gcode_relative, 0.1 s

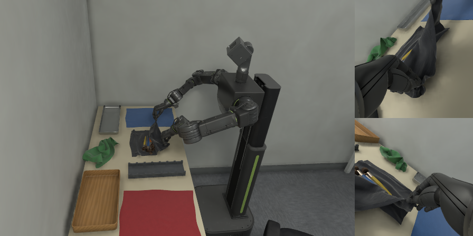R 488 -226 114, 22 18 -96, 97 6 24, 0, tips 11 44 103, 18 39 105, 2 44 108, -11 38 102, -23 40 92. L 436 -60 42, -5 -6 -100, -96 28 3, 0, tips 13 -38 104, 18 -42 105, 6 -40 104, -10 -38 103, -23 -40 92. Base. Camera 636 1297 1069, -16 -84 -52, -99 14 7

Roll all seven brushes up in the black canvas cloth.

T1 G91 G1 X-8.9 Y0.8 Z-4.0
T2 G91 G1 X-3.7 Y3.7 Z-0.8 A0.0 B0.2 C-1.3 S0.0
